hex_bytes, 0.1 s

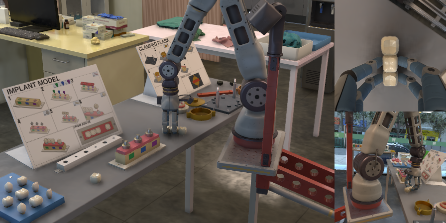R 13 805 1827, 1 100 0, -11 0 -99, 23, tips 18 -19 146, 18 20 146, -18 20 146, -18 -21 146. Base. Camera 826, 0 37 93, 100 0 0

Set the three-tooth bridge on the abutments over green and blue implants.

801800790800800800F17800800800800800800800800800800800800800800800
